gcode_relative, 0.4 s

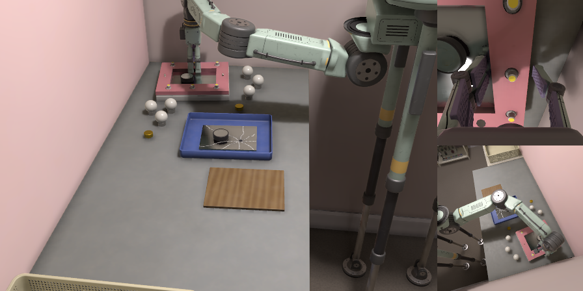R 764 -291 44, 0 0 -100, 13 -99 0, 64. Base. Camera 433 1373 860, 12 -81 -57, -99 -14 -2

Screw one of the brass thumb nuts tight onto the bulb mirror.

G91 G1 X-11.0 Y13.9 Z34.8 A0.0 B0.0 C1.5 S64.0
